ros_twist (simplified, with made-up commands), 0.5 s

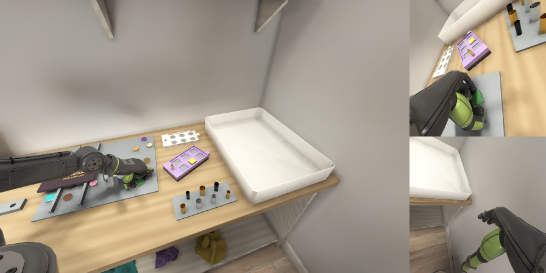R 378 -303 243, 0 0 -100, 100 0 0, 96, tips 15 -12 123, 21 106 124, 4 106 125, -13 107 122, -28 104 102. L 375 419 4, 0 0 -100, -92 40 0, 23, tips 16 -21 106, 17 -72 107, 6 -44 74, -10 -40 66, -21 -39 59. Base. Camera 100 34 545, 73 31 -61, 39 -92 0

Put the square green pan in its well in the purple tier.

right_twist: {linear: {x: -0.001, y: -0.001, z: 0.000}, angular: {x: 0.00, y: 0.00, z: 0.00}}
right_gripper: {position: 0.096}
right_thumb: {thumb_x: 0.000, thumb_y: 0.000, thumb_z: 0.000}
right_index: {index_x: 0.000, index_y: 0.000, index_z: 0.000}
right_middle: {middle_x: 0.000, middle_y: 0.000, middle_z: 0.000}
right_ring: {ring_x: 0.000, ring_y: 0.000, ring_z: 0.000}
right_little: {little_x: 0.000, little_y: 0.000, little_z: 0.000}
left_twist: {linear: {x: -0.001, y: -0.001, z: -0.002}, angular: {x: -0.01, y: 0.01, z: 0.02}}
left_gripper: {position: 0.016}
left_thumb: {thumb_x: 0.000, thumb_y: -0.010, thumb_z: 0.000}
left_index: {index_x: 0.000, index_y: 0.010, index_z: 0.000}
left_middle: {middle_x: 0.000, middle_y: 0.000, middle_z: 0.000}
left_ring: {ring_x: 0.000, ring_y: 0.000, ring_z: 0.000}
left_little: {little_x: 0.000, little_y: 0.000, little_z: 0.000}
cmd_vel: {linear: {x: 0.000, y: 0.000}, angular: {z: 0.000}}
